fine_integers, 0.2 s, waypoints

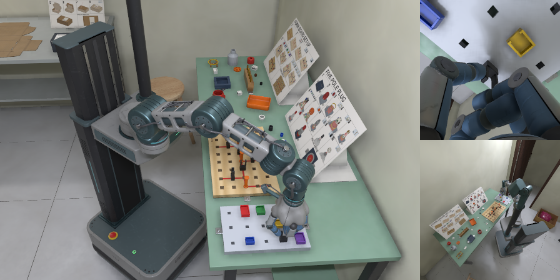R 732 -30 69, 0 0 -100, 76 65 0, 22, tips 0 -20 158, -15 0 129, 0 21 158, 23 0 97. Base. Camera 934 -705 1042, -45 60 -66, 80 60 1
73191,-3043,6908,13108,28534,40,2235,0,-2049,15756,-1487,0,12948,0,2086,15767,2265,0,9689,0,0,0

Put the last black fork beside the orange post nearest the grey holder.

73235,-3060,6954,13059,28546,50,651,0,-1803,15730,-1720,0,12705,0,1640,15671,2337,0,9903,49,3,6
